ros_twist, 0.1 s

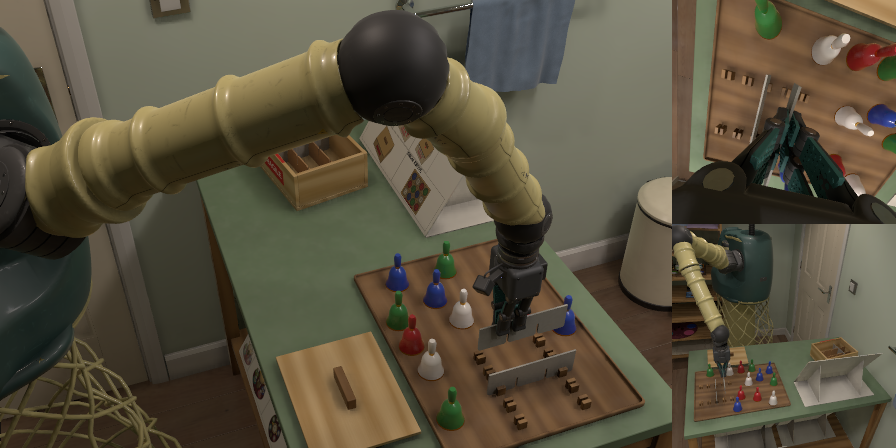R 655 -580 127, 1 0 -100, 41 91 0, 2. Base. Camera -190 -1130 1125, 51 59 -62, 74 -67 -4

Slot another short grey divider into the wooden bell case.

twist: {linear: {x: 0.024, y: 0.188, z: 0.121}, angular: {x: -0.02, y: 0.00, z: 0.04}}
gripper: {position: 0.000}
cmd_vel: {linear: {x: 0.000, y: 0.000}, angular: {z: 0.00}}
